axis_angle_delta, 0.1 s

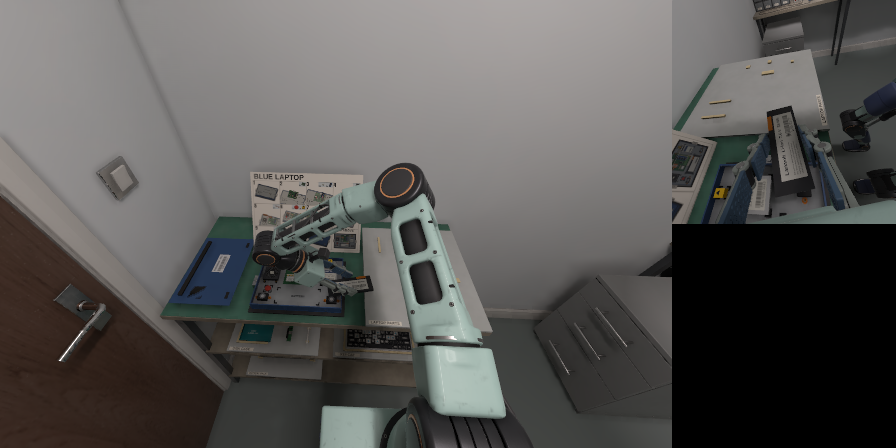R 439 117 103, 13 -73 -68, -98 -18 1, 51. Base. Head 2 43. Camera 3 138 753, 73 3 -68, 3 -100 0

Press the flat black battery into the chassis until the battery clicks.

position: 0.0 0.0 0.0; rotation: -0.94 -0.34 0.03 0.1; gripper: 4.3
base: -0.7 3.3 0.1
head: 0.1 0.0
